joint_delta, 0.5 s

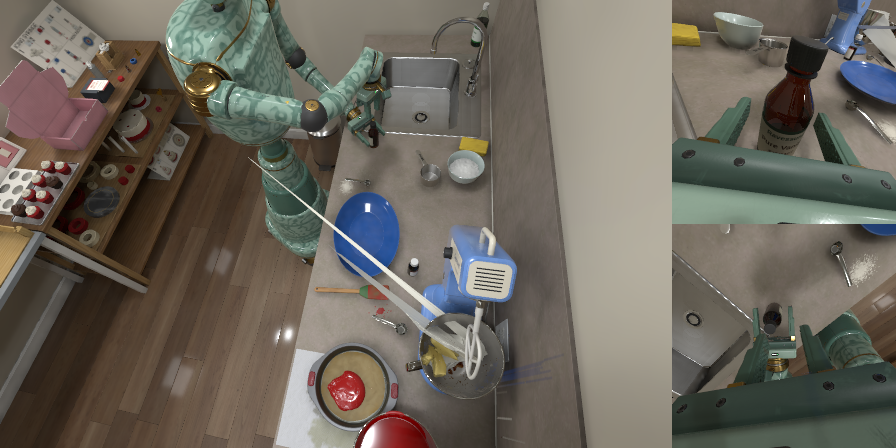R joints 79 4 -88 74 110 -105 133, 459 29 1162, 2 0 -100, -49 -87 -1, 38. L joints 5 16 -35 70 -31 19 -145, 457 72 964, 76 -62 -21, -63 -78 0, 77. Torso joints 573. Base. Camera 648 -928 2130, -20 43 -88, 97 22 -12

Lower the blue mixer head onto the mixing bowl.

R549597576585609364129495 L403676499768582387572500 T499 B500500500
